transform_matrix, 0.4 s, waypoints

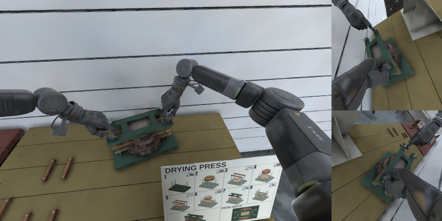R 494 -58 211, 9 -21 -97, -41 88 -23, 0, tips 32 78 94, 30 110 121, 6 40 64, -10 37 59, -22 37 55. L 376 263 211, -9 20 -98, -41 89 22, 0, tips 33 -78 94, 27 -108 122, 5 -40 64, -10 -37 59, -22 -37 55. Base. Camera 73 -1 684, 68 -3 -73, -4 -100 0
right matrix: -0.906 -0.414 0.094 0.494 -0.424 0.881 -0.208 -0.058 0.003 -0.228 -0.974 0.211; gripper: 0.000; thumb: 0.032 0.078 0.094; index: 0.030 0.110 0.121; middle: 0.006 0.040 0.064; ring: -0.010 0.037 0.059; little: -0.022 0.037 0.055
left matrix: -0.908 -0.410 -0.088 0.376 -0.419 0.886 0.199 0.263 -0.004 0.218 -0.976 0.211; gripper: 0.000; thumb: 0.033 -0.078 0.094; index: 0.027 -0.108 0.122; middle: 0.005 -0.040 0.064; ring: -0.010 -0.037 0.059; little: -0.022 -0.037 0.055
base: 0.000 0.000 0.000

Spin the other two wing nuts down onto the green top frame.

right matrix: -0.909 -0.406 0.092 0.518 -0.416 0.887 -0.201 -0.062 0.001 -0.221 -0.975 0.212; index: 0.027 0.111 0.121; ring: -0.010 0.038 0.059; little: -0.022 0.038 0.055
left matrix: -0.909 -0.407 -0.089 0.352 -0.417 0.887 0.197 0.267 -0.002 0.216 -0.976 0.212; thumb: 0.033 -0.078 0.095; index: 0.030 -0.112 0.120; ring: -0.010 -0.038 0.059
